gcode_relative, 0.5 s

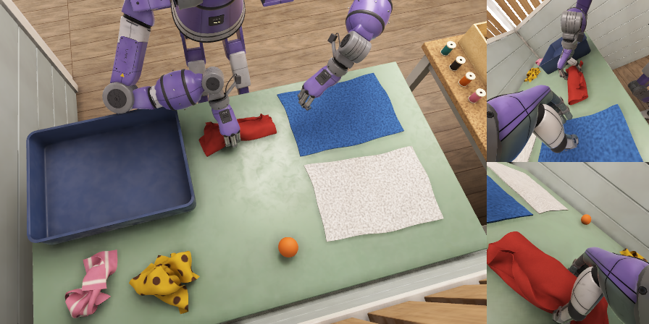R 398 -36 15, 0 0 -100, 99 14 0, 53, tips 15 5 124, 21 70 126, 4 76 125, -13 67 122. L 370 242 104, 0 0 -100, -34 94 0, 30, tips 15 -24 124, 21 -69 125, 4 -69 125, -13 -69 122. Base. Camera 899 -129 1040, -36 10 -93, 25 97 1

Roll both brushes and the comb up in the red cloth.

T1 G91 G1 X-0.1 Y0.0 Z-0.3 A0.0 B0.0 C0.0 S32.2
T1 M100 (thumb) 1.0 11.4 -1.6
T1 M100 (index) 0.3 -7.5 -1.7
T1 M100 (middle) 0.0 -4.4 -0.7
T1 M100 (ring) -0.2 -3.1 -0.7
T2 G91 G1 X0.0 Y0.0 Z0.0 A0.0 B0.0 C0.0 S29.8
